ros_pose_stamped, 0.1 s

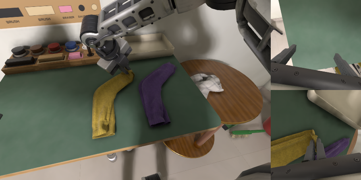R 514 -90 820, 26 -41 -87, 47 -74 49, 6. L 369 304 889, 23 -10 -97, -40 -91 0, 110. Base. Head -15 48. Camera 116 -20 1149, 65 -17 -74, -26 -97 0
right_pose: {position: {x: 0.5136, y: -0.0904, z: 0.8198}, orientation: {x: 0.929, y: 0.271, z: 0.068, w: 0.243}}
right_gripper: {position: 0.0060}
left_pose: {position: {x: 0.3689, y: 0.3040, z: 0.8886}, orientation: {x: 0.970, y: -0.205, z: 0.126, w: 0.025}}
left_gripper: {position: 0.1099}
base: {forward: 0.0000, left: 0.0000, turn_left: 0.000}
head: {pan: -0.261, tilt: 0.839}

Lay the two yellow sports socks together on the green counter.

right_pose: {position: {x: 0.5111, y: -0.0855, z: 0.8203}, orientation: {x: 0.920, y: 0.268, z: 0.079, w: 0.277}}
right_gripper: {position: 0.0064}
